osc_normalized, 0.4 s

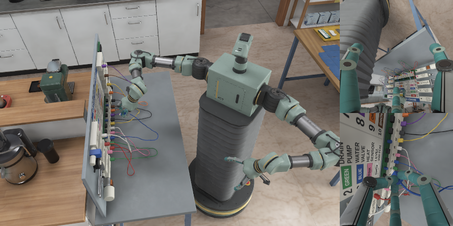R 437 -478 302, 21 -45 -87, -33 81 -49, 5, tips 0 -4 141, 14 3 144, -13 3 144. L 383 230 286, -2 -53 -85, 88 39 -27, 142, tips 0 82 147, 71 -41 147, -71 -41 147. Base. Camera 1109 422 1491, -52 -43 -74, -61 80 -4

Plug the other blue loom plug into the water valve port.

[0.342, 0.154, 0.252, -0.121, -0.067, 0.417, 0.76, 0.000, 0.000, 0.000, -0.006, 0.001, -0.006, 0.000, 0.001, -0.006, 0.000, 0.000, 0.000, 0.000, 0.000, 0.000, -1.00, 0.000, 0.000, 0.000, 0.000, 0.000, 0.000, 0.000, 0.000, 0.000, 0.000, 0.000, 0.000]
